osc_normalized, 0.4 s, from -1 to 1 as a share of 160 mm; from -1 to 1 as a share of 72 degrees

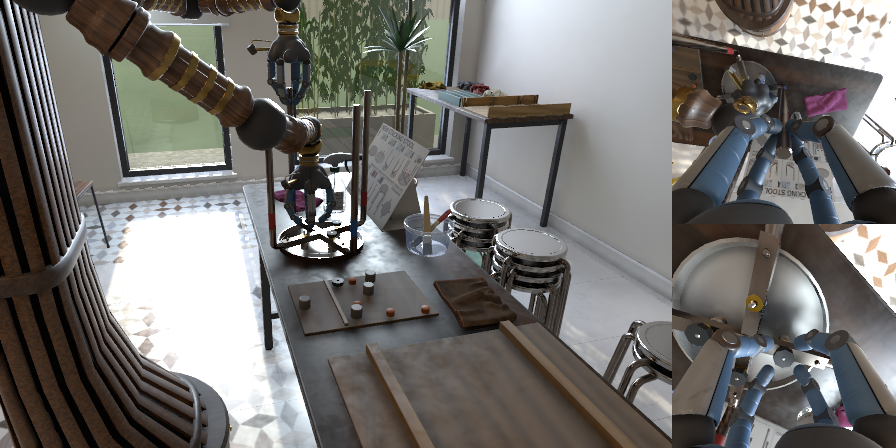R 608 216 67, 1 0 -100, 12 99 0, 49, tips 0 -34 179, 33 0 179, 0 34 178, -35 0 178. L 571 314 423, 0 0 -100, -82 57 0, 14, tips 0 16 179, 17 0 178, 0 -17 180, -17 0 179. Base. Camera 301 -1199 685, 24 88 -40, 96 -26 1

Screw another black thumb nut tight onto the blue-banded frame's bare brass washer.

[0.000, -0.003, -0.002, -0.005, 0.001, 0.591, 0.50, 0.000, 0.000, 0.000, 0.000, 0.000, 0.000, 0.000, 0.000, 0.000, 0.000, 0.000, 0.000, 0.000, 0.000, 0.000, 0.000, 0.000, 0.000, 1.00, 0.000, 0.000, 0.000, 0.000, 0.000, 0.000, 0.000, 0.000, 0.000, 0.000, 0.000, 0.000, 0.000, 0.000, 0.000]
